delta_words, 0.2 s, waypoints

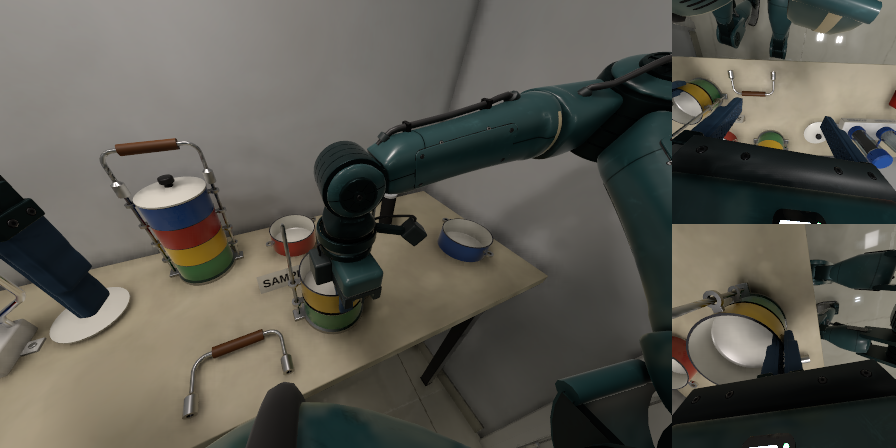R 13 310 203, 0 100 0, 35 0 -94, 4. L -236 137 82, 0 100 0, -98 0 -20, 110. Base. Camera 400, 0 61 79, 100 0 0

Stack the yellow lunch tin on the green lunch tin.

R down 7 tipaway 0 close 4 L right 0 B500500500
